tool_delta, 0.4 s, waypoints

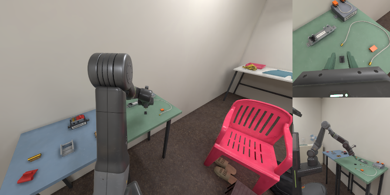R -5 501 715, -1 77 64, 100 0 2, 34. Base. Camera 591, 0 52 86, 100 0 0

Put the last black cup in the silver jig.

R455499553499500501500 B500500500
